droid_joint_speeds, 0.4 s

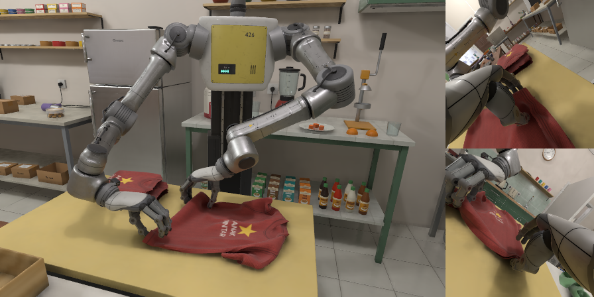R joints 21 36 -15 72 105 -64 -82, 620 -264 30, 17 47 -87, 29 82 50, 45, tips 14 20 134, 25 82 136, 6 81 135, -11 82 131. L joints 68 18 -99 90 100 -22 -43, 454 -152 30, -6 -16 -99, 33 93 -17, 56, tips 13 -15 134, 25 -87 136, 7 -87 135, -11 -87 131. Torso joints 850. Base. Camera 1266 -140 472, -95 7 -31, 7 100 2

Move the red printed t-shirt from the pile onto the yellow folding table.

[-0.04, 0.08, 0.04, 0.11, 0.03, -0.03, 0.07, 0.55, 0.000, 0.005, 0.000, 0.000, 0.000, 0.000, 0.000, 0.000, 0.000, 0.000, 0.000, 0.000, 0.20, -0.05, -0.17, 0.10, -0.15, 0.13, 0.36, 0.46, 0.000, 0.000, 0.000, 0.000, 0.000, 0.000, 0.000, 0.000, 0.000, 0.000, 0.000, 0.000, -0.001, 0.000, 0.000, 0.000]
